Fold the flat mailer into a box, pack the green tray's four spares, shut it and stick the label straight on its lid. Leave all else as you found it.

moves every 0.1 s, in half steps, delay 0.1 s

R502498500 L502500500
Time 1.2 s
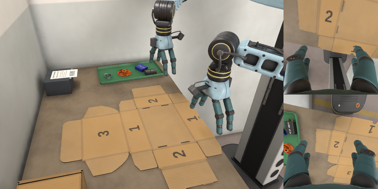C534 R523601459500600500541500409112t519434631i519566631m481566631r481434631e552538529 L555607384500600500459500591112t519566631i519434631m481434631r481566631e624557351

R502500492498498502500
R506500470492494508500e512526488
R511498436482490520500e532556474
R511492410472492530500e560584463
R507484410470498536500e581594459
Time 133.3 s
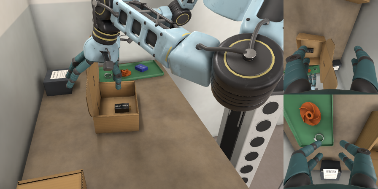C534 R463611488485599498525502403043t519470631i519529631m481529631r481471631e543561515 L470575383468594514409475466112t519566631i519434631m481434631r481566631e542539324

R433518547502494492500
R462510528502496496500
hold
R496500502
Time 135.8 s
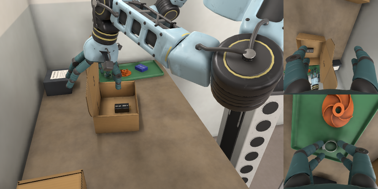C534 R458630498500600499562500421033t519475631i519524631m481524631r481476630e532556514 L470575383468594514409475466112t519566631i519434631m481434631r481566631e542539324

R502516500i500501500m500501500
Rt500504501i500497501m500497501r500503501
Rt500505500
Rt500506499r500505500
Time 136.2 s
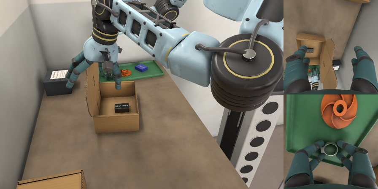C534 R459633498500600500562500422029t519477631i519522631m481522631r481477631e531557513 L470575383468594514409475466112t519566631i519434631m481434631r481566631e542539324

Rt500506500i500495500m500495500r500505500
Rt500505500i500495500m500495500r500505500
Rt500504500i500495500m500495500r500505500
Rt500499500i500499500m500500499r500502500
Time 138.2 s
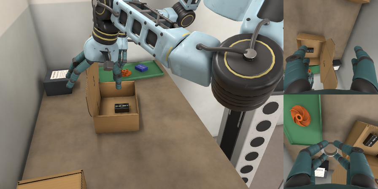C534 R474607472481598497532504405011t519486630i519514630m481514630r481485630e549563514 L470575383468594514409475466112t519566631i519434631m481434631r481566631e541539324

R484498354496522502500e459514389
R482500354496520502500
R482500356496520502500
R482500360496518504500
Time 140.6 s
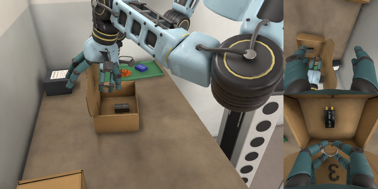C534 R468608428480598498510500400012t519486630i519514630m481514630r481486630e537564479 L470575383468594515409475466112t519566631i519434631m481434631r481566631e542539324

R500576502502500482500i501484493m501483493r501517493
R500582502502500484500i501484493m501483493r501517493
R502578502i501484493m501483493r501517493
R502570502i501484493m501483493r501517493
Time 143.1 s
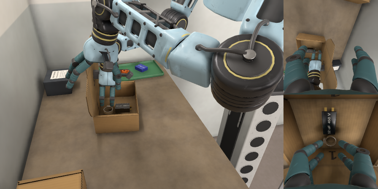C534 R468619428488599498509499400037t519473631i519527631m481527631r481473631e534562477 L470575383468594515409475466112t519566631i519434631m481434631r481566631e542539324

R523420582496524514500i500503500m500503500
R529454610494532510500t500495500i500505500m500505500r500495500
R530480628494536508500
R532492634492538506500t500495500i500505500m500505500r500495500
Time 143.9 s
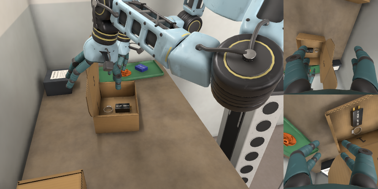C534 R476606462476597497475490404055t519464631i519535631m481536631r481465631e554568498 L470575383468594515409475466112t519566631i519434631m481434631r481566631e542539324

R536506638494538500500
R540512639496536496500
R544518637496534492500
R546522635496532488500
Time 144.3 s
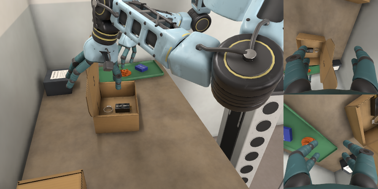C534 R482607485476597498455487411061t519461631i519538631m481538631r481462631e566567506 L470575383468594515409475466112t519566631i519434631m481434631r481566631e542539324

R546524635496530486500
R546524635498530484500e532486526
R546524631498530484500
R544524625498528486500
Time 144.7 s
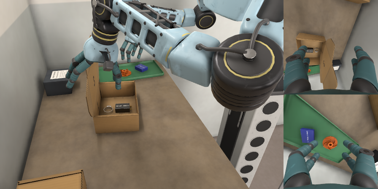C534 R489611507484599499440489421061t519461631i519538631m481538631r481462631e574565512 L470575383468594515409475466112t519566631i519434631m481434631r481566631e541539324

R539520606498524488500
R531514584498518490500
R521508552498512494500
hold
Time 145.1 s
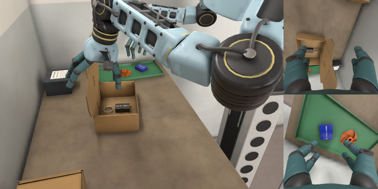C534 R495615524490600498430492429061t519461631i519538631m481538631r481462631e577563516 L470575383468594514409475466112t519566631i519434631m481434631r481566631e541539324

hold
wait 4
R500500498
hold
hold
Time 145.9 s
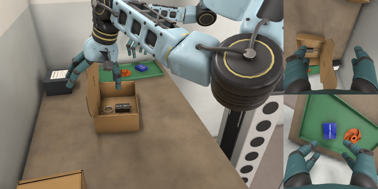C534 R496615526491600499428492431061t519461631i519538631m481538631r481462631e577562517 L470575383468594514409475466112t519566631i519434631m481434631r481566631e541539324

hold
R510512490502498496500
R518526480502498492500
R528550468502496488500
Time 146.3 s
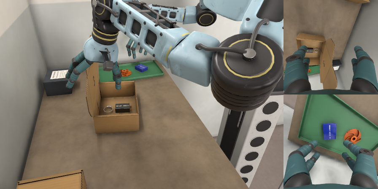C534 R496616525492600499428493430061t519461631i519538631m481538631r481462631e577562517 L470575383468594514409475466112t519566631i519434631m481434631r481566631e541539324

R530566462502494486500
R524572470500496488500
R516566482
R508550492
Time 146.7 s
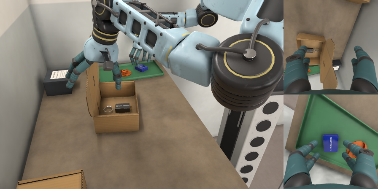C534 R501626520499600500430499429061t519461631i519538631m481538631r481462631e577563515 L470575383468594514409475466112t519566631i519434631m481434631r481566631e541539324

R504536498
R502520500
hold
hold
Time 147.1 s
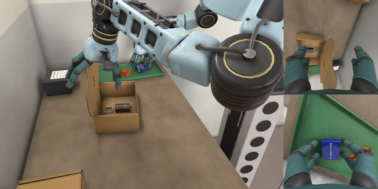C534 R501632519500600499430500429061t519461631i519538631m481538631r481462631e576564514 L470575383468594514409475466112t519566631i519434631m481434631r481566631e541539324

hold
Rt500505500i500495500m500495500r500505500
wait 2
Rt500505500i500495500m500495500r500505500
Rt500505500i500495500m500495500r500505500
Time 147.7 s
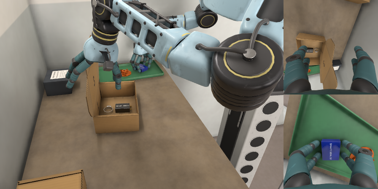C534 R501632519500600500430499429053t519465631i519535631m481535631r481466631e576564513 L470575383468594514409475466112t519566631i519434631m481434631r481566631e541539324

Rt500505500i500495500m500495500r500505500
Rt500506500i500494500m500494500r500506500
Rt500506500i500494500m500494500r500506500
Rt500501499i500498499m500498499r500502499
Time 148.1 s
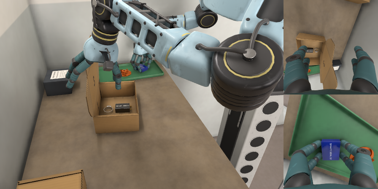C534 R501632519500600500430499429042t519471632i519530632m481529632r481471632e576564513 L470575383468594514409475466112t519566631i519434631m481434631r481566631e541539324

Rt500504498i500493498m500493498r500507498
Rt500507498i500488497m500488497r500512497
Rt500509498i500485496m500485496r500515496
R502496500
R502484500i500486497
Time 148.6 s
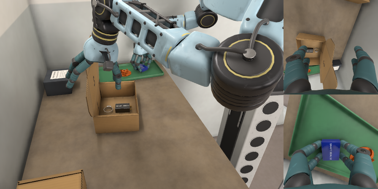C534 R501632519500600500430499429040t519472631i519528631m481528631r481472631e576564513 L470575383468594514409475466112t519566631i519434631m481434631r481566631e541539324

R500466498
R498438492500502500500m500487497e502500498
R492418480500504502500
R477418454498512504500
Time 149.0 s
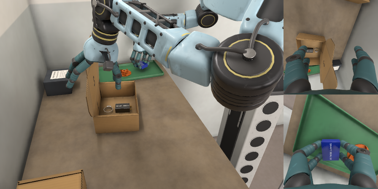C534 R501626519500600500430499429039t519472631i519528631m481528631r481472631e577563514 L470575383468594514409475466112t519566631i519434631m481434631r481566631e541539324

R461428426498520508500
R449444401498528510500
R443452391498532510500
R441458385496532510500
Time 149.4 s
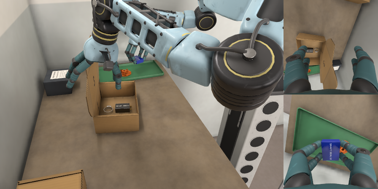C534 R494615507495600499422496438039t519472631i519528631m481528631r481472631e574566510 L470575383468594514409475466112t519566631i519434631m481434631r481566631e541539324

R441462383496532512500
R443464381496532512500
R447468379496532510500
R458476375494532508500
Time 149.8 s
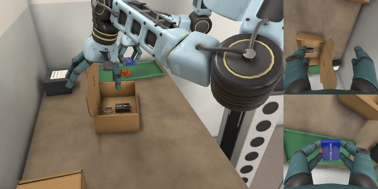C534 R485609488489599499412490453039t519472631i519528631m481528631r481472631e566569499 L470575383468594514409475466112t519566631i519434631m481434631r481566631e541539324

R468484372494534504500e463502412
R480492368494534502500e471496410
R486496366496532500500e475492410
R490500368496532500500e473490428
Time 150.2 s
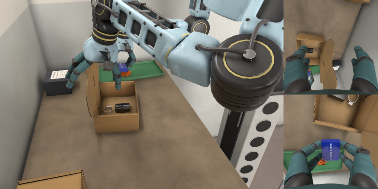C534 R479607467487599499405488471039t519472631i519528631m481528631r481472631e560569485 L470575383468594514409475466112t519566631i519434631m481434631r481566631e541539324

R490500374496530500500e465490456
R491500396496524500500e460492480
R495500422496518500500e464494494
R499502454e476496500
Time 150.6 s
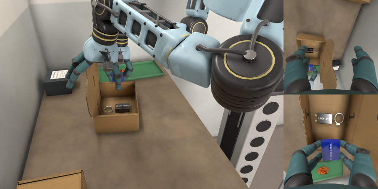C534 R477607446487599500402487487039t519472631i519528631m481528631r481472631e554568476 L470575383468594515409475466112t519566631i519434631m481434631r481566631e541539324

R502500480498506500500
R502500494498502500500
hold
R502500502
hold
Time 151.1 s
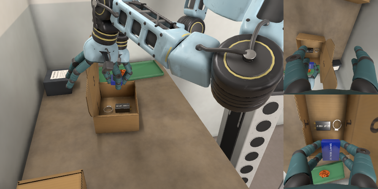C534 R477607442488599499401488491039t519472631i519528631m481528631r481472631e552567475 L470575383468594515409475466112t519566631i519434631m481434631r481566631e542539324

hold
hold
R502500506
hold
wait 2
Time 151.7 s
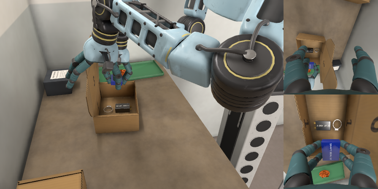C534 R477607442488599499401488491039t519472631i519528631m481528631r481472631e552567476 L470575383468594515409475466112t519566631i519434631m481434631r481566631e542539324

hold
R502512502500500494500
R502530502500500490500
R500556502500500484500
R498574504502500480500
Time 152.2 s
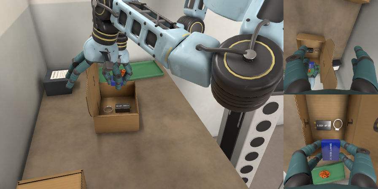C534 R477609443490600499401490491039t519472631i519528631m481528631r481472631e551567476 L470575383468594515409475466112t519566631i519434631m481434631r481566631e542539324

R498580504
R502576504500500490500
R502568502
R504560500
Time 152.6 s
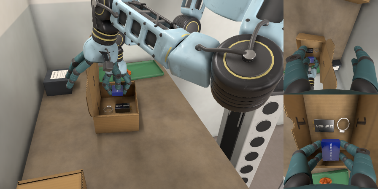C534 R477622443499600500400499491039t519472631i519528631m481528631r481472631e547566475 L469575383468594515409475466112t519566631i519434631m481434631r481566631e541539324

R502548502
R502536502
R502520502
Rt500506499i500490498m500490498r500510498
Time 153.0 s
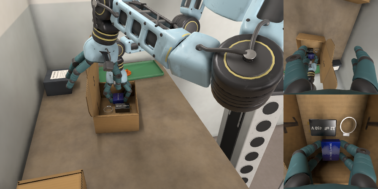C534 R477631443500600500400500491039t519472631i519528631m481528631r481472631e546566475 L470575383468594515409475466112t519566631i519434631m481434631r481566631e542539324

R502502502t500502499i500497499m500497499r500503499
Rt500499500i500501500m500501500r500499500
Rt500497500i500503500m500503500r500497500
Rt500495500i500505500m500505500r500495500
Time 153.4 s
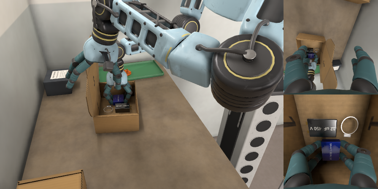C534 R477632443500600500400500491042t519471631i519530631m481529631r481471631e546566475 L470575383468594515409475466112t519566631i519434631m481434631r481566631e542539324

Rt500492500i500507500m500507500r500493500
Rt500494500
Rt500497500i500503500
R502496500m500501500r500499500
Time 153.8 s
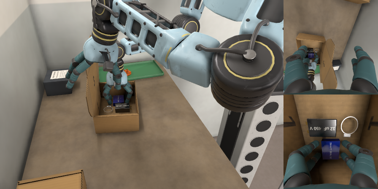C534 R477632443500600500400500491056t519464631i519536631m481535631r481465631e546566475 L470575383468594515409475466112t519566631i519434631m481434631r481566631e542539324

R502480500
R502456500
R502420502500500504500
R502394504500498508500t500499500i500501500m500501500r500499500
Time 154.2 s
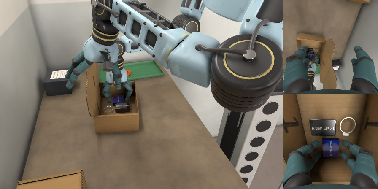C534 R477628443500600499400500491056t519464631i519536631m481536631r481464631e547566475 L470575383468594515409475466112t519566631i519434631m481434631r481566631e542539324

R506388516502482514500
R508398528504466516500i500502500m500502500r500498500
R507428544506448514500
R507456552508436510500t500498500i500502500m500502500r500498500
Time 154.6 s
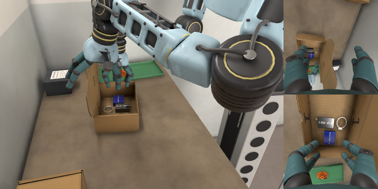C534 R477611445492600500402492480058t519463631i519537631m481537631r481463631e550567477 L470575383468594515409475466112t519566631i519434631m481434631r481566631e542539324

R507478558510430508500
R507490558512428506500t500498500i500502500m500502500r500498500
R507496558512428506500
R507498558512428506500t500498500i500502500m500502500r500498500
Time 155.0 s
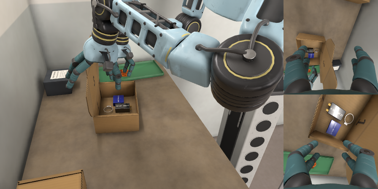C534 R478607454487599501418489444061t519461631i519538631m481539631r481461631e551569488 L470575383468594515409475466112t519566631i519434631m481434631r481566631e542539324

R507498558512428504500
R507498558512428504500t500498500i500502500m500502500r500498500
R507498558512428504500i500502500m500502500r500498500
R507498558510428506500t500498500i500503500m500502500r500498500
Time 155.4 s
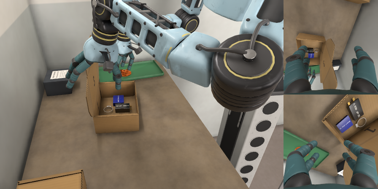C534 R479606464483599501448492415065t519459631i519540631m481540631r481460631e551567501 L470575383468594515409475466112t519566631i519434631m481434631r481566631e542539324

R507500558510428506500i500502500m500502500r500498500
R505500558510428504500i500502500m500502500r500498500
R505502558512428504500t500499500
R503504556512428502500
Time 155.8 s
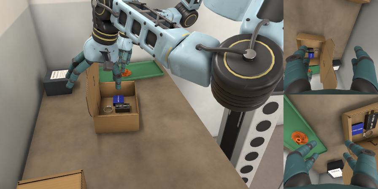C534 R479606473480598499487497401068t519458631i519542631m481542631r481458631e553563515 L470575383468594515409475466112t519566631i519434631m481434631r481566631e542539324

R501506556510428500500i500501500m500501500r500499500
R499508556510428498500
R499510554510430498500
R497512554512430496500e491462546
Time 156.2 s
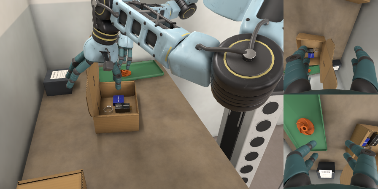C534 R479608482480598497528503404069t519457631i519543631m481543631r481457631e553557527 L470575383468594515409475466112t519566631i519434631m481434631r481566631e542539324

R497516552512428496500e490466538
R495516552512428494500
R493518552512428494500
R493518552512428492500
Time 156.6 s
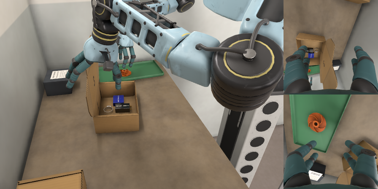C534 R478610491484599496564507423069t519457631i519543631m481543631r481457631e551551534 L470575383468594514409475466112t519566631i519434631m481434631r481566631e542539324

R493518550512430492500
R495518548512432494500
R496514540510442496500
R498512532508456496500
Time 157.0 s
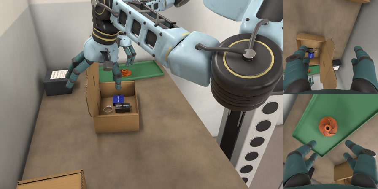C534 R477614499489599498589508454069t519457631i519543631m481543631r481457631e548546539 L470575383468594514409475466112t519566631i519434631m481434631r481566631e542539324

R498506518504472498500
hold
hold
R502498500
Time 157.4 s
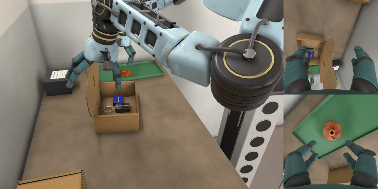C534 R477615502491600498595508469069t519457631i519543631m481543631r481457631e547544540 L470575383468594514409475466112t519566631i519434631m481434631r481566631e542539324

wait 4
R502498498
R502498496
hold
hold
hold
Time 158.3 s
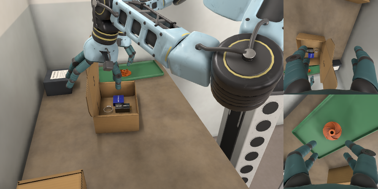C534 R477615502491600499595508470069t519457631i519543631m481543631r481457631e547544540 L470575383468594514409475466112t519566631i519434631m481434631r481566631e542539324

hold
R504510510502490496500
R506526520502480494500
R510548532504464488500
R512566538504456486500
